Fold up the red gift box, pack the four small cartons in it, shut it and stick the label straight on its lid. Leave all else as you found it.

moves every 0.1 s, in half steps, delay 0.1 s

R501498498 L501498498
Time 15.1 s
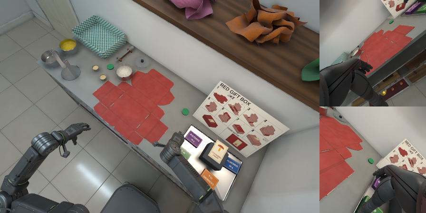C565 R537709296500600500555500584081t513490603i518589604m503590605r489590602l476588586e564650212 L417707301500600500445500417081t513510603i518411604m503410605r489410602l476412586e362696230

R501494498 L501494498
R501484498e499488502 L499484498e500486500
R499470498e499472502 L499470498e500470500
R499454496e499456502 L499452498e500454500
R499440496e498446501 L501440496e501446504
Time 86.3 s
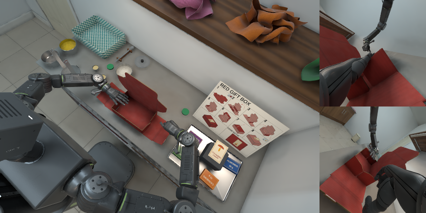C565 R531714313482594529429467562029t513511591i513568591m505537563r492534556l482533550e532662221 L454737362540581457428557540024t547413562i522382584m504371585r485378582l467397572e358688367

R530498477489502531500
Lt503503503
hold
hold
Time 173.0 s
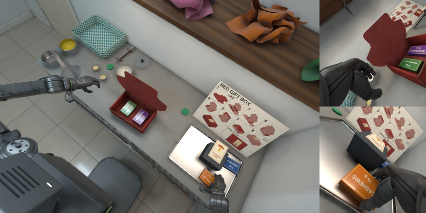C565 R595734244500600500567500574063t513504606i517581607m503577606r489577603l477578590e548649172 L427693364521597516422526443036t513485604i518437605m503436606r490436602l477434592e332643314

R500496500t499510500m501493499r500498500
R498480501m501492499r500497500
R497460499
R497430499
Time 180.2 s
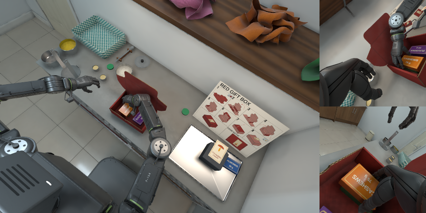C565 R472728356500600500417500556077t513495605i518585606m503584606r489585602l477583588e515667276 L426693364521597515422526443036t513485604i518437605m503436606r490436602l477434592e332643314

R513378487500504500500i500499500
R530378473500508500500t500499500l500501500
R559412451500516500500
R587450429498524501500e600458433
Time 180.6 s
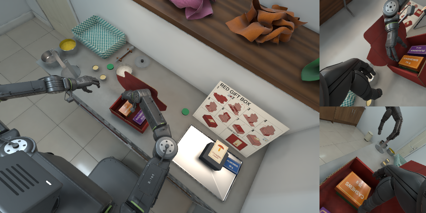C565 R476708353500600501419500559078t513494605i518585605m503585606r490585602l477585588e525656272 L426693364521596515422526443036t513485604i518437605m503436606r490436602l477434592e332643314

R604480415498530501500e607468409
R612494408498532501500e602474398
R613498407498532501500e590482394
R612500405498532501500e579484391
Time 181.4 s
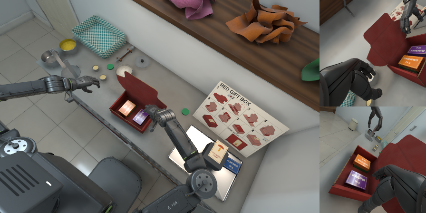C565 R510706326500600501444499583078t513494605i518585605m503585606r490585602l477585587e553649237 L426693364521597515422526443036t513485604i518437605m503436606r490436602l477434592e332643314

R624502423497532499500e529494396
R626502430500532500500e522490403
R630500435500532500500
R631498441500532500500
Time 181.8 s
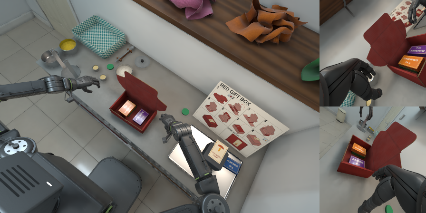C565 R531706313500600500460500592078t513494605i518585605m503585606r490585602l477585587e558648219 L426693364521597515422526443036t513485604i518437605m503436606r490436602l477434592e332644314

R632498442499532498500
R631500441499532498500
R630500439499532498500e499498441
R630498439500532500500e498494446
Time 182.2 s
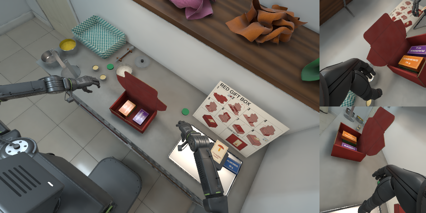C565 R556706303500600500480500598078t513494605i518585605m503585606r490585602l477585587e558648207 L426693364521597515422526443036t513485604i518437605m503436606r490436602l477434592e332644314

R629498437500532500500
R627500434499532498500
R626500432499532498500
R626500430499532498500
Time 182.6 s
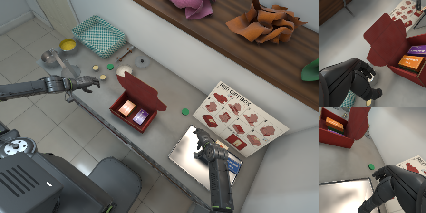C565 R578706292500600500498500600078t513494605i518585605m503585606r490585602l477585587e558648200 L426693364521597515422526443036t513485604i518437605m503436606r490436602l477434592e332643314

R625498431500532500500
R625500428499532498500
R623498429499532498500
R623498429501532497500e503498505
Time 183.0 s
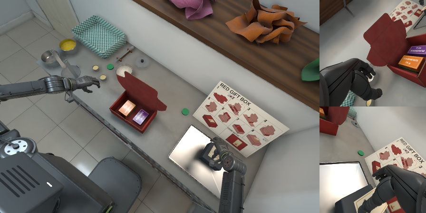C565 R596706282499600500514500599078t513494605i518585605m503585606r490585602l477585587e557649196 L427693364521597516422526443036t513485604i518437605m503436606r490436602l477434592e332643314

R625498431501532497500
R623502432501532497500
R608524439499528498500
R585546450499524498500
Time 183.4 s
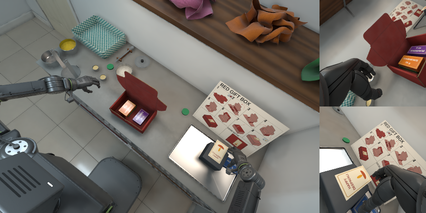C565 R617706270499600500532500595078t513494605i518585605m503585606r490585602l477585587e558650200 L427693364521597515422526443036t513485604i518437605m503436606r490436602l477434592e332644314

R554544469
R526526485499508498500
R507508496
hold
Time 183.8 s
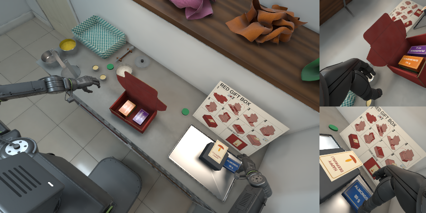C565 R626713265499600500540500592078t513494605i518585605m503585606r490585602l477585587e558653205 L427693364521597516422526443036t513485604i518437605m503436606r490436602l477434592e332644314

hold
hold
R504536502502512499500t500498500i500502500m500502500r500502500l500501499
R508572502502524499500
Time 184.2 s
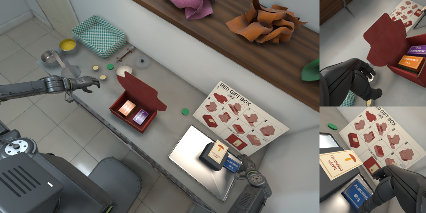C565 R626713265500600500541500591078t513494605i518585605m503585606r490585602l477585587e558654205 L427693364521597516422526443036t513485604i518437605m503436606r490436602l477434592e332644314

R508598502500526500500
R507598500500520500500
R502582499
R499562498
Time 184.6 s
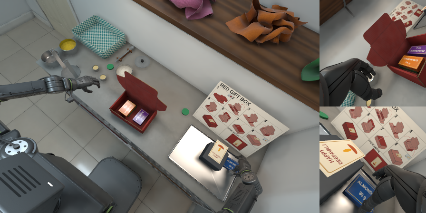C565 R628728266499600500552500585081t513492604i518587605m503587606r489587602l477586586e557662211 L427693364521597516422526443036t513485604i518437605m503436606r490436602l477434592e332644314

R498536497
R499516498
hold
hold
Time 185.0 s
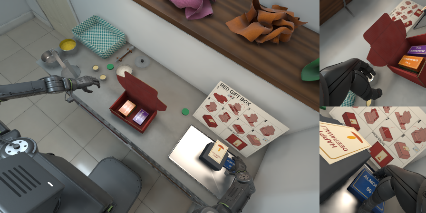C565 R628735266500600500553500585081t513492604i518587605m503587606r489587602l477586586e556665213 L427693364521597516422526443036t513485604i518437605m503436606r490436602l477434592e332644314

hold
Rt500502501i500497501m500498500r500497500l500485505
Rt500504501i500495501m500496500r500495500l500482505
Ri500496500l500484504
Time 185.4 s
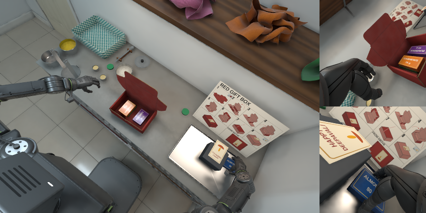C565 R628735266500600500553500585078t513494604i518584606m503585605r490585602l477575591e556665213 L427693364521597516422526443036t513485604i518437605m503436606r490436602l477434592e332644314

Rm500496500r500495500l500491501
Ri500498499m500496500r500495500l500493500
Ri500496500m500496500r500495500l500494500
Rt500502500i500495500m500496500r500495500l500494500
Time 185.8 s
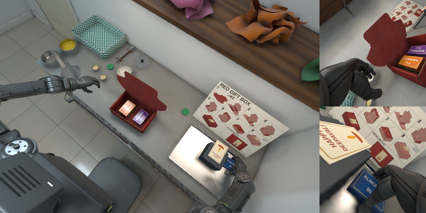C565 R628734266500600500553500585070t513497605i518579605m503580605r490578602l477564591e556665213 L426693364521597516422526443036t513485604i518437605m503436606r490436602l477434592e332644314

Rt500502499i500495500m500495500r500495500l500494500
Rt500502499i500495500m500495500r500495500l500494500
Rt500502500i500495500m500495500r500495500l500494500
Rt500504500i500495500m500495500r500495500l500495500
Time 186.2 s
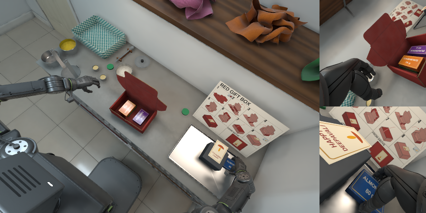C565 R628734266500600500553500585063t513498604i517574605m503574606r490573602l476558591e556665213 L426693364521597516422526443036t513485604i518437605m503436606r490436602l477434592e332644314

Rt499500500i501500500m500495500r500499500l501495500
Ri500501500m500498500r500501500l501495500
Rt500507501i500497500r500499500l501514500
Rt500514501i500494500m500498499
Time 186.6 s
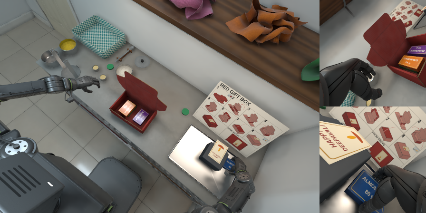C565 R628734266500600500553500585063t513498604i518574605m503573606r489573602l477555592e556665213 L426693364521597516422526443036t513485604i518437605m503436606r490436602l477434592e332644314

Rt501518501i500491500m500496499l500515500
Rt500516501i500492500l500502500
Ri500491500m500494500r500497500l499500500
R497496499t500516500
R497482499l500501500
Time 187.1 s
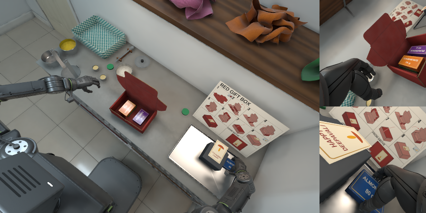C565 R628734266500600500553500585060t513500605i518572605m503572606r489572602l476568592e556665213 L427693364521597516422526443036t513485604i518437605m503436606r490436602l477434592e332644314

R499462498e507470486
R499430498
R496404498
R496386498
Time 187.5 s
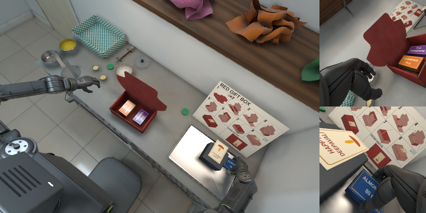C565 R628728266500600500553500585060t513500605i518573605m503572606r489572602l477569592e557658209 L427693364521597516422526443036t513485604i518437605m503436606r490436602l477434592e332643314

R496386498
R497416499
hold
R499484498
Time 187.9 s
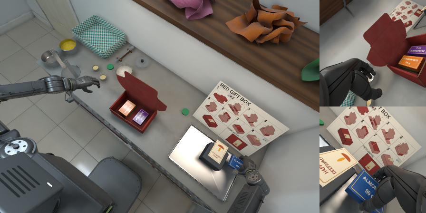C565 R628710266500600500553500585060t513500605i518573605m503572606r489572602l477569592e558651203 L426693364521597516422526443036t513485604i518437605m503436606r490436602l477434592e332643314

hold
hold
hold
R467480515500490500500
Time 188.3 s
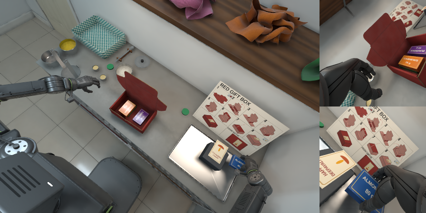C565 R628710266500600500553500585060t513500605i518573605m503572606r489572602l477569592e558651203 L427693364521597516422526443036t513485604i518437605m503436606r490436602l477434592e332643314

R435466532500480500500
R402468551500470500500
R383480559500464500500e495484467
R375490565500460500500e497490481
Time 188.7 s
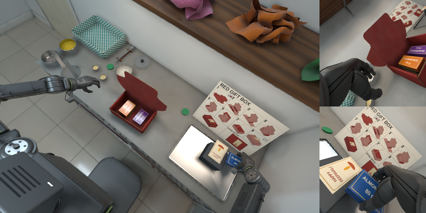C565 R618706271500600500543500590060t513500605i518573605m503572606r489572602l477569592e557648198 L427693364521597516422526443036t513485604i518437605m503436606r490436602l477434592e332643314

R372496567500458500500e500492493
R372498567501460502500e500494500
R370498568501460502500e502496511
R369498567501460502500e503498519
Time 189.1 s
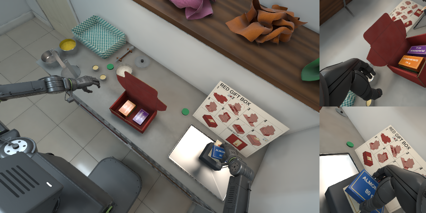C565 R594706284501600500519500598060t513500605i518573605m503572606r489572602l477569592e557647197 L427693364521597515422526443036t513485604i518437605m503436606r490436602l477434592e332643314

R369498567501458502500e505500528
R369498567501458502500e505502535
R368498565501458502500e506500544
R368498562500458500500
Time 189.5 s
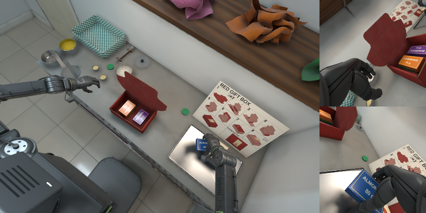C565 R576706294500600500498500600060t513500605i518573605m503572606r489572602l477569592e558647201 L427693364521597516422526443036t513485604i518437605m503436606r490436602l477434592e332643314

R368498558500460500500t499515500i499491500m501495499
R367498556500460500500
R367498553501460502500
R366498552501460502500e498504569
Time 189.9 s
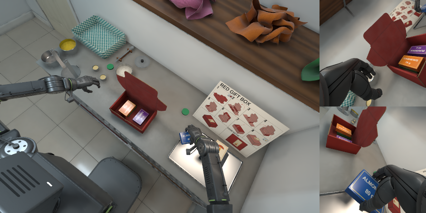C565 R554706304501600500475500597060t513500605i517572606m503572606r489572602l477569592e558647210 L426693364521597515422526443036t513485604i518437605m503436606r490436602l477434592e332643314

R366498552501460502500e495500578
R367498553500460500500e490500586
R368500555500458500500e485504592
R370500558500458500500e477508602
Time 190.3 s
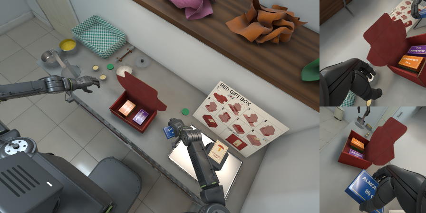C565 R532706313501600500453501588060t513500605i517572606m503572605r489572602l477569592e557647224 L426693364521597516422526443036t513485604i518437605m503436606r490436602l477434592e332643314

R374500563501460502500e468510611
R377502571501460502500e461512611
R380502576501460502500e450514616
R384504578501460502500
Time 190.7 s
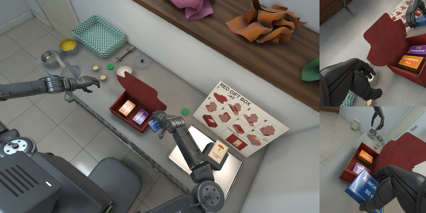C565 R511707324500600500433501575060t513500605i517572606m503572605r489572602l477569592e551649243 L426693364521597515422526443036t513485604i518437605m503436606r490436602l477434592e332643314

R388510578501462502500
R407536563500468500500
R430564547502476499500
R462590526
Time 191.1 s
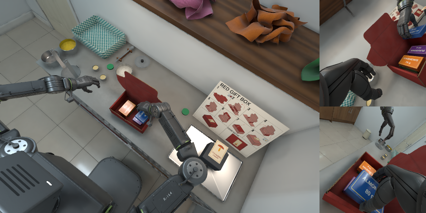C565 R491712338500600499418501557060t513500605i517572606m503572605r489572602l477569592e540655259 L426693364521597515422526443036t513485604i518437605m503436606r490436602l477434592e332643314

R485602510e467558520
R497588499e478548510
R502564496e487534502
R501534497e491520501
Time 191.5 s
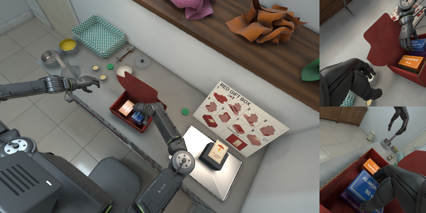C565 R489726340500600500417500556060t513500605i517572606m503572605r489572602l477569592e535663262 L426693364521597515422526443036t513485604i518437605m503436606r490436602l477434592e332643314

R502516496e496510501
hold
hold
hold
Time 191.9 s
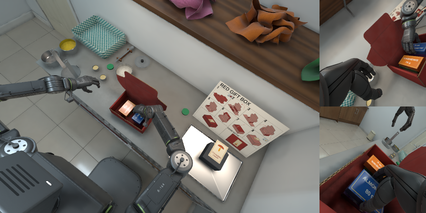C565 R489729339501600500417500556060t513500605i517572606m503572605r489572602l477569592e535664262 L426693364521597515422526443036t513485604i518437605m503436606r490436602l477434592e332643314

hold
R501498497
Rt500508501i500496500m500498500r500499500
Rt500499500i500499500m500499500r500499500
Ri500501500m500501500r500501500l500501500
Rt500499500i500502500m500502500r500502500l500502500
Rt500499500i500503500m500503500r500503500l500502500
Rt500498500i500503500m500503500r500504500
Rt500493499i500509500m500511500r500510500l500511497
Rt500495500i500509500r500510500l500514496
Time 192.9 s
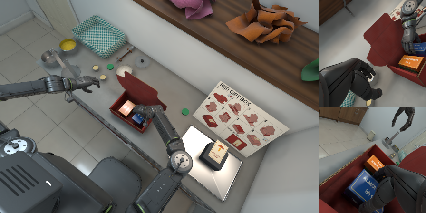C565 R489729339501600500417500556067t513496604i517576606m503576606r489576602l476571592e535664262 L426693364521597515422526443036t513485604i518437605m503436606r490436602l477434592e332643314

Rt500498500r500508500
hold
R501476497l500502499
R501438497
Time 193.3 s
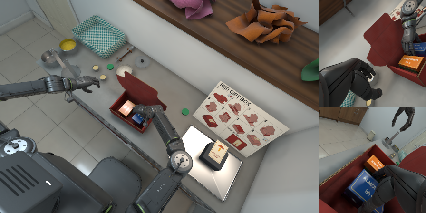C565 R489728339501600500417501556079t513493604i518585606m503585606r489585602l476584588e535664262 L426693364521597515422526443036t513485604i518437605m503436606r490436602l477434592e332643314

R503406493499504503500
R509394484498514504500e533438480
R517404474496524508500e537440473
R524426467494532509500
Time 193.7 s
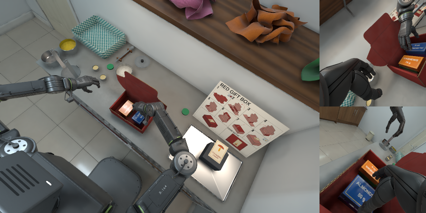C565 R490715338500600500419500559079t513493604i518585606m503585606r489585602l476585587e540655259 L426693364521597515422526443036t513485604i518437605m503436606r490436602l477434592e332643314

R528444462492538510500
R530454458492542510500
R530456458491542511500
R530456458492542513500
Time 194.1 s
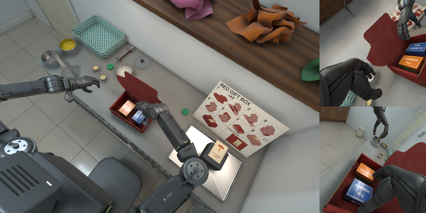C565 R495705332494600497435498576079t513493604i518585606m503585606r489585602l476585587e547648250 L426693364521597515422526443036t513485604i518437605m503436606r490436602l477434592e332643314

R528456459493542512500
R529458457493542512500e526462449
R529458457492542510500
R530458458491540511500
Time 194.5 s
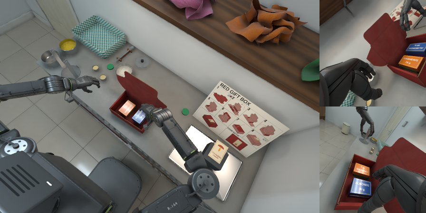C565 R499698326486599495455498589079t513493604i517585606m503585606r489585602l476585587e552642241 L426693364521597515422526443036t513485604i518437605m503436606r490436602l477434592e332643314

R525466466492534510500
R514478478
hold
R501496494500502500500
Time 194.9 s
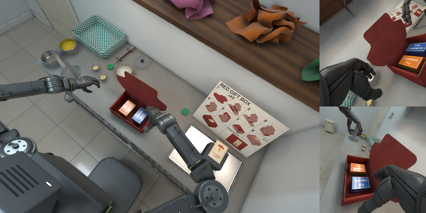C565 R503692321480598494472500596079t513493604i518585606m503585606r489585602l476585587e554639236 L426693364521597515422526443036t513485604i518437605m503436606r490436602l477434592e332643314

R501498497
hold
hold
hold
hold
